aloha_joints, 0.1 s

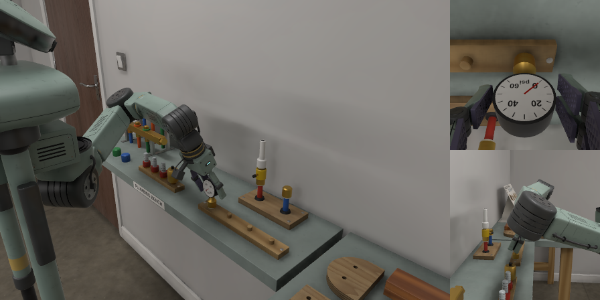R joints -40 107 65 139 86 97 82, 557 -169 77, 42 -3 -91, 7 100 0, 70. Torso joints 592. Camera -35 -783 542, 67 64 -37, 69 -72 1
[-0.692, 1.859, 1.143, 2.428, 1.494, 1.688, 1.435, 0.58, 0.592]

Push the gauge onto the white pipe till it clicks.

[-0.694, 1.859, 1.141, 2.431, 1.492, 1.688, 1.433, 0.25, 0.592]
